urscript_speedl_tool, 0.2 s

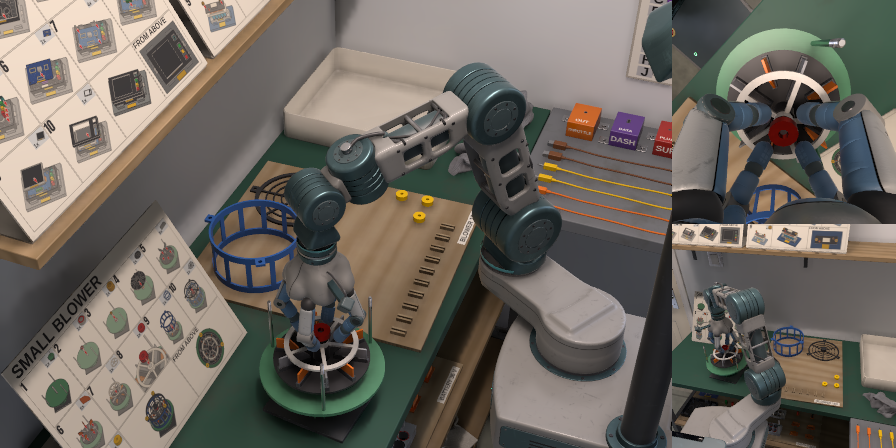R -50 1201 1174, 0 100 0, -95 0 33, 43, tips 0 -31 157, 31 0 157, 0 31 157, -31 0 157. Base. Camera 2218, -1 64 77, 100 2 0

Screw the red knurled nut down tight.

speedl(in_tool([0.000, 0.000, 0.002, 0.00, 0.00, -1.98]), a=5)
rq_move(186)
set_thumb([0.000, 0.000, 0.000])
set_index([0.000, 0.000, 0.000])
set_middle([0.000, 0.000, 0.000])
set_ring([0.000, 0.000, 0.000])
set_base([0.000, 0.000, 0.00])
